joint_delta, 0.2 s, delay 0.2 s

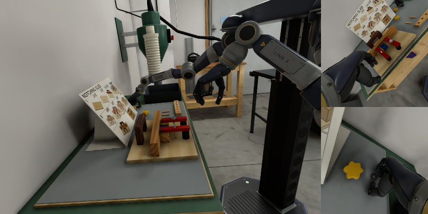R joints 49 62 -35 19 32 -40 -1, 587 -648 8, 2 -1 -100, 80 -61 2, 22, tips 16 21 106, 17 73 108, 6 44 74, -10 40 66, -21 39 59. L joints 35 55 -62 119 50 -94 21, 422 57 216, 0 1 -100, -76 64 0, 38, tips 15 -20 124, 24 -73 125, 7 -73 125, -10 -40 66, -21 -39 60. Torso joints 633. Base. Camera 775 545 417, -30 -90 -33, -93 35 -11

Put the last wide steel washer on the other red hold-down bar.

R495502502486503508494493t501505500i500495500m500500500l499500499 L499501500498500500500501t500500500i500500500r500500500l501500499 B500500500
